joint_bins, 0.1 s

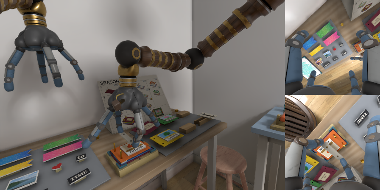R joints -6 54 -87 97 50 -92 101, 427 277 894, 7 8 -99, 100 -3 7, 85, tips 0 -52 179, 140 0 163, 0 53 179, -141 0 162. L joints 69 61 -66 108 66 -116 124, 623 462 1111, 5 -4 -100, 14 -99 4, 195, tips 0 110 179, 110 0 179, 0 -110 179, -110 0 179. Torso joints 439. Base. Camera 32 482 1125, 79 -58 -19, -60 -80 -8

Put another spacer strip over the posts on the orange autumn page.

118 131 132 114 135 127 125 106 128 128 128 128 128 128 128 128 128 128 128 128 128 128 128 128 128 128 128 255 128 128 128 128 128 128 128 128 128 128 128 128 128 128 128 128
